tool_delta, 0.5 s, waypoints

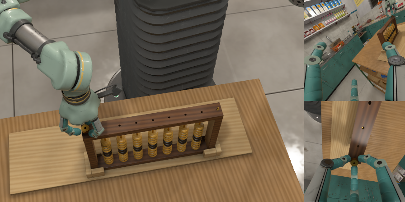R -159 955 520, 0 100 0, -11 0 -99, 23, tips 0 -19 147, 16 10 147, -18 10 147. L 509 873 779, -49 7 -87, -87 4 49, 142, tips 0 82 147, 71 -41 147, -71 -41 147. Camera 2013, 0 85 53, 100 0 0

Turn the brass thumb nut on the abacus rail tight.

R499499500500500507478t500510497i488493495m511494495 L500500500
